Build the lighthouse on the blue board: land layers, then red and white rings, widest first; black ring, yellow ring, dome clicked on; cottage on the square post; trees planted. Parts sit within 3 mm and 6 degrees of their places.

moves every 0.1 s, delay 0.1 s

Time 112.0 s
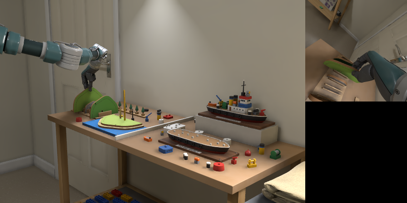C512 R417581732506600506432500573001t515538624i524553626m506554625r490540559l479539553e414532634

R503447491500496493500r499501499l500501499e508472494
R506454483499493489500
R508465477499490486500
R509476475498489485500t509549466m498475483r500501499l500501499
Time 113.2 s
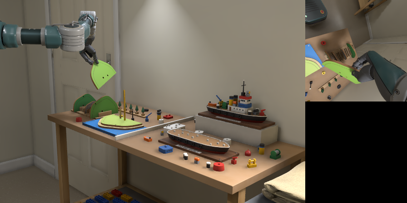C512 R430545707555582515422544544001t515538624i524554626m506554625r490542556l478541551e423511614

R510488474498488483500
R509492473499489483500
R508497473499489484500
R508502473498489484500
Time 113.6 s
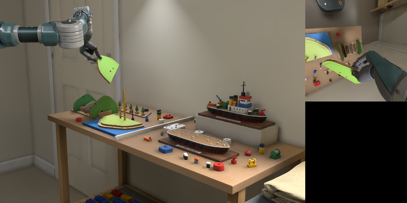C512 R436539697570567525429563531001t515538624i524554626m506554625r490542556l478541551e423508603

R507508474498489484500
R507512474498488483500
R506516473498488483500
R506518473499489484500
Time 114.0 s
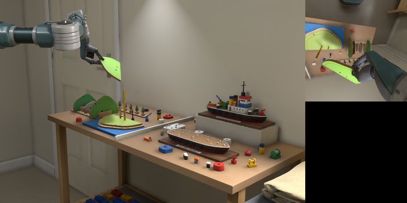C512 R440541686579550536441579518001t515538624i524554626m506554625r490542556l478541551e422510589

R506519473499489484500
R507518473499488483500
R507519473498488483500
R507519473498489484500i492471483r500501499l500501500
